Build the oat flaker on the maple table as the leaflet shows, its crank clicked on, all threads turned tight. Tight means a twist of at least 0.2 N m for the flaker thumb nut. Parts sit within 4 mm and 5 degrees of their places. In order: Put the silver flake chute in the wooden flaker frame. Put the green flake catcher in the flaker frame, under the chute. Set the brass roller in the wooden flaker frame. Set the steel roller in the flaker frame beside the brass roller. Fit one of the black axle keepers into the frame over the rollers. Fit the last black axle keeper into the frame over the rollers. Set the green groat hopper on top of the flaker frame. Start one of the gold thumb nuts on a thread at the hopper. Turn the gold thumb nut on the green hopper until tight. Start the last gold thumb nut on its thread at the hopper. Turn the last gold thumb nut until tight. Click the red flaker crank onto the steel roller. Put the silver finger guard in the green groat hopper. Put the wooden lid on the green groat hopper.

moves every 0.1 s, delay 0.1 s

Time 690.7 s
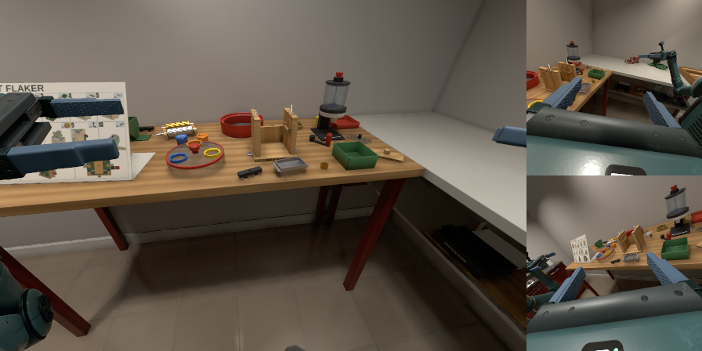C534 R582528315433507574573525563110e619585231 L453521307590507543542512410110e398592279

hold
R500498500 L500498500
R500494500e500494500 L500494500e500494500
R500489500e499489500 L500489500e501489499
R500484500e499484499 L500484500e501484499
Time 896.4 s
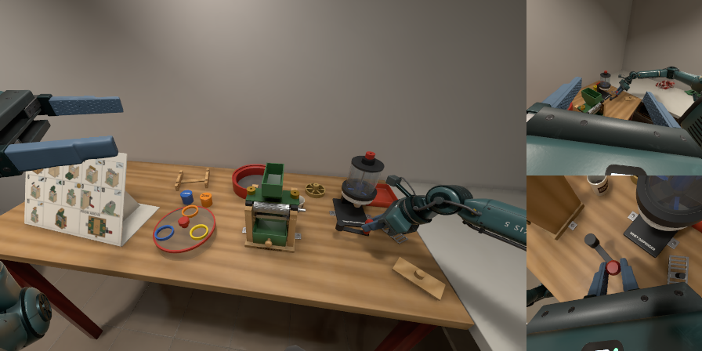C534 R574615350459582539569501572022e622555259 L453521307590507543542512410110e397592279

R502525498
R500525499500499500500
R500520499
R500513500
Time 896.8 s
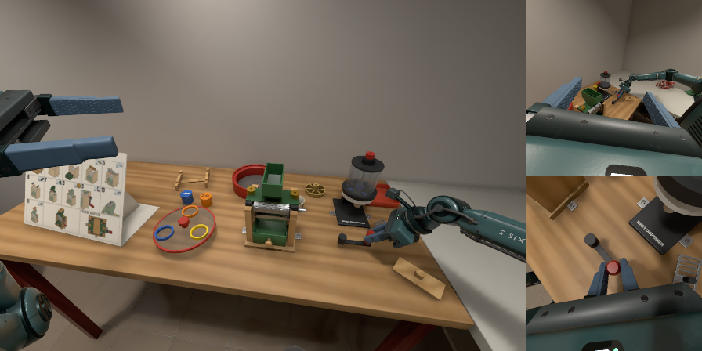C534 R575625348455583535562500579022e621559259 L453521307590507543542512410110e397592279

R500509500
R500507500e499499502
R500504500
hold
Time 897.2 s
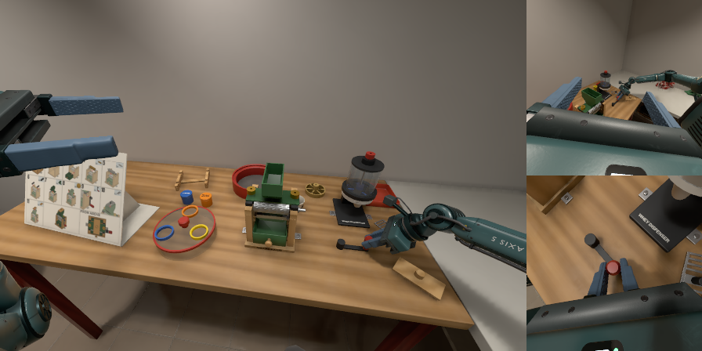C534 R575630348455582535562501579022e620561260 L453521307590507543542512410110e397592279

hold
hold
R500501500
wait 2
R500501500500500499520
hold
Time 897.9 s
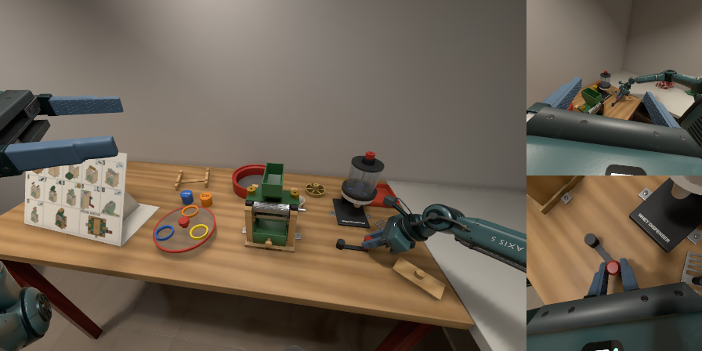C534 R575630348455582535562501579022e620561260 L453521307590507543542512410110e397592279

hold
hold
hold
hold
R501494499
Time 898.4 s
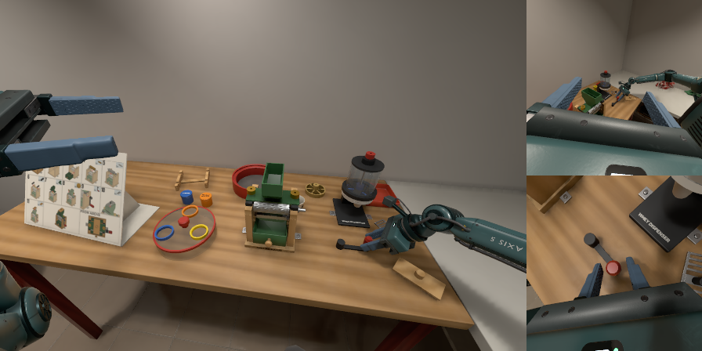C534 R575630348456583535562500579042e620561260 L453521307590507543542512410110e397592279

R502483498
R502474499500501500500
R500468500500502500500
R496472504500509500508
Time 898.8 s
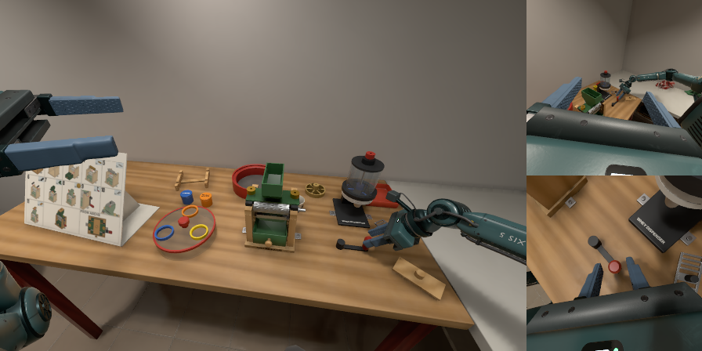C534 R576624347456583535562500578042e621558258 L453521307590507543542512410110e397592279

R491485510500521500500
R488494513500528500500
R487497512501530500500
R489497510501531500500
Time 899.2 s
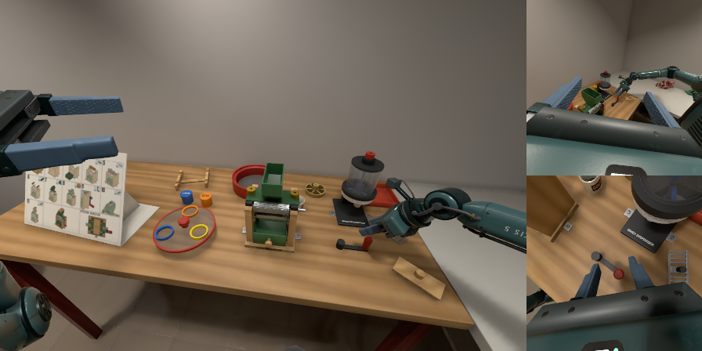C534 R573616351467583546581500559050e622553259 L453521307590507543542512410110e397592279

R490497508500531500500
R491497507500530500500
R491497505500531500500
R491497502500531500500
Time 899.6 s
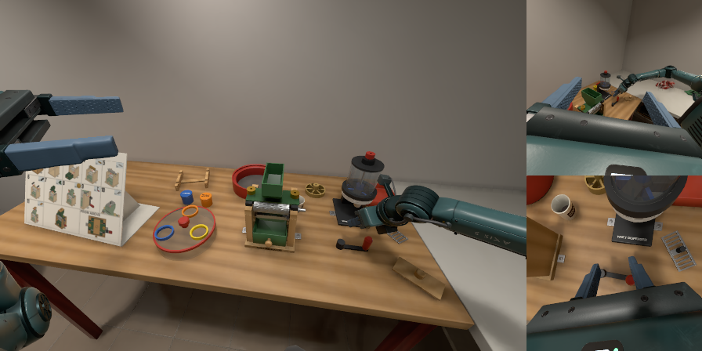C534 R568614354491582556599499517050e618553265 L453521307590507543542512410110e397592279

R491497499501530500500
R491497497501530499500
R490496495500530499500e476502524
R489496493500531500500e474501524
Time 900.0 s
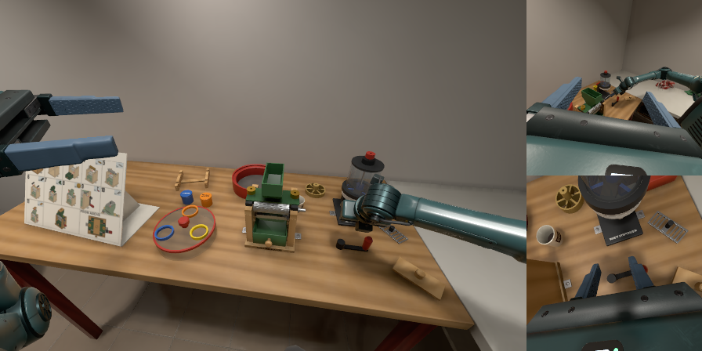C534 R564613354517582555596499471050e610556274 L453521307590507543542512410110e397592279

R489496492500531500500
R488501491500529500500
R488509490500525499500
R491515491500518499500
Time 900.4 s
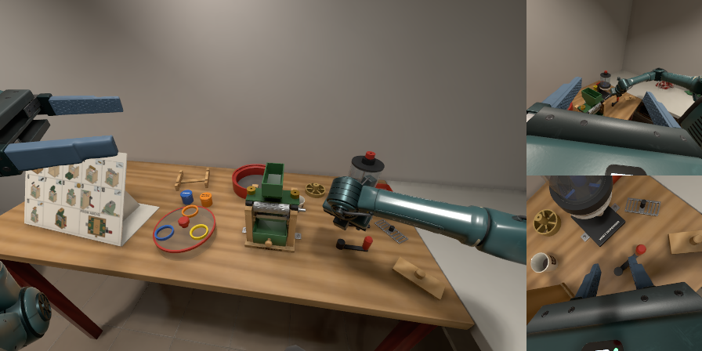C534 R560611352537582544576500435050e598558284 L453520307590507543542512410110e397591279

R497518496500508500500
R500515499500502500500
R500508500
R500503500
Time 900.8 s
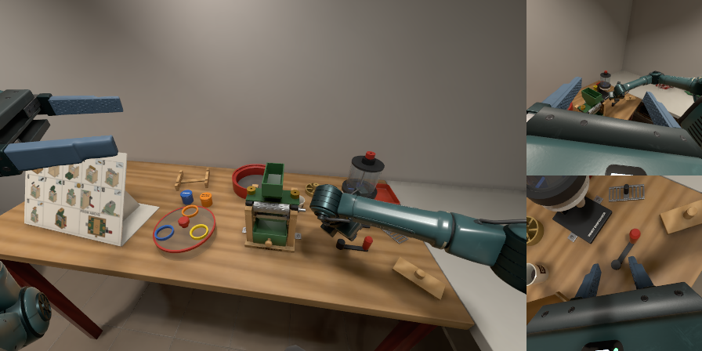C534 R557618349546582534560499420050e592562287 L453520307590507543542512410110e397591279

hold
hold
hold
R501509502501500500500
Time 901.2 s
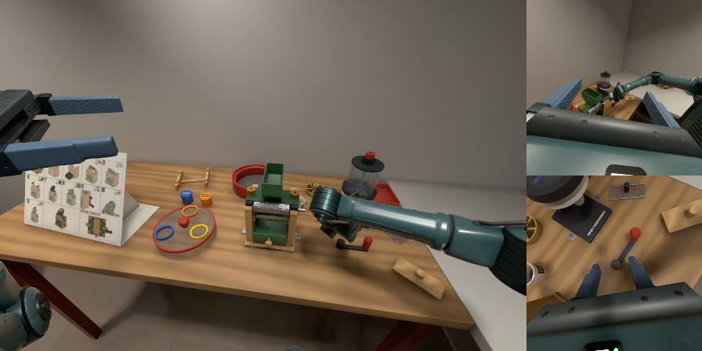C534 R557619349546582534560499420050e592563287 L453520307590507543542512410110e397591279

R503518504501501501500
R503521503501501501500
R503519503
R502519501
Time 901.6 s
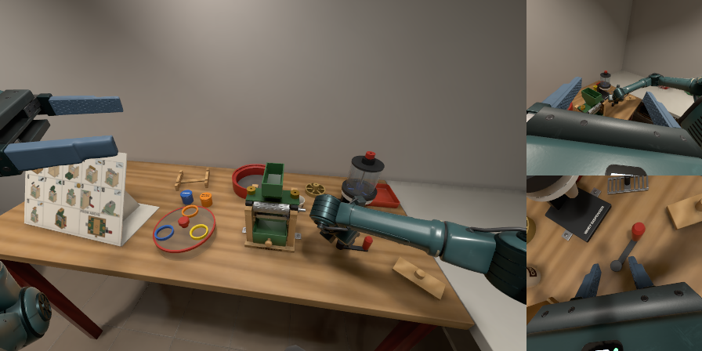C534 R558625350546582535559501420050e592565286 L453520307590507543542512410110e397591279

R502519501
R501518502
R501515501
R501508500
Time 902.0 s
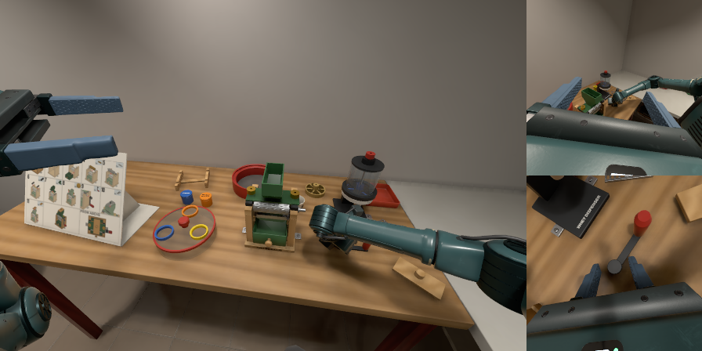C534 R558634351546582535559501420050e590569286 L453520307590507543542512410110e397591279

R501503500
hold
hold
R499499500500500500460
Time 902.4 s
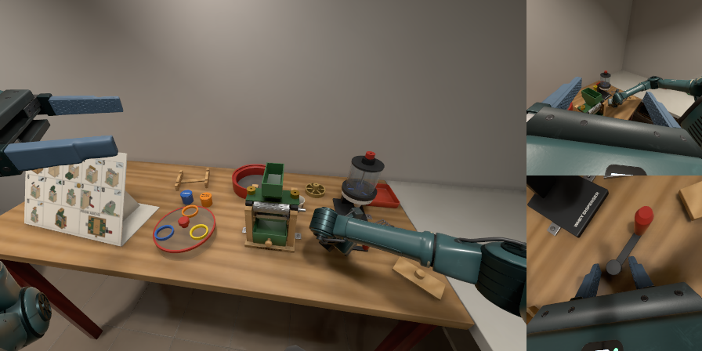C534 R559636351546582535559501420050e590570285 L453520307590507543542512410110e397591279

R499499500500500500460
R500500500500500500460
R500500500500500500463
hold
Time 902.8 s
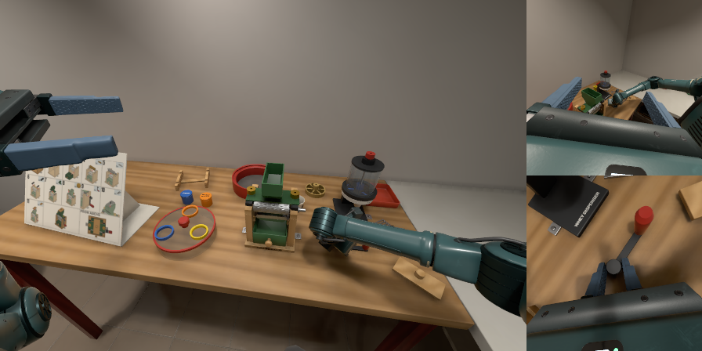C534 R559636351546582535559501420025e590570285 L453520307590507543542512410110e397591279

hold
hold
hold
R500491500
R500479500
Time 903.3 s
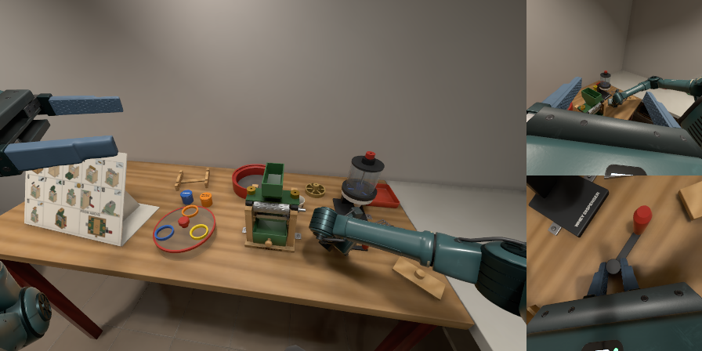C534 R559636351546582535559501420023e590570285 L453520307590507543542512410110e397591279

R498467499
R495461498500500502500
R493468498501500509500
R491479500502500515500
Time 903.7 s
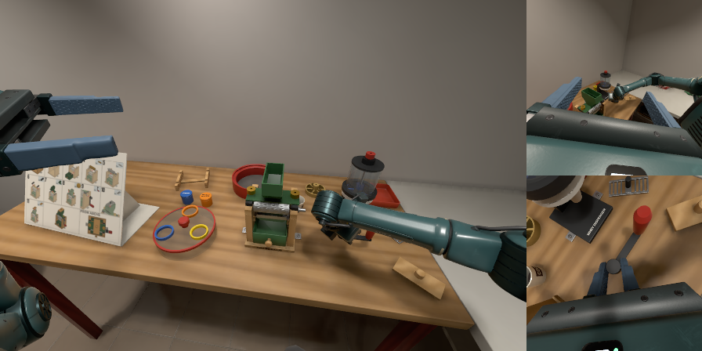C534 R558623350545582536560502420023e593565286 L453520307590507543542512410110e397591279

R490491502503500520500e518497489
R488499503503500522500
R488502503503499523500
R489501503503499523500
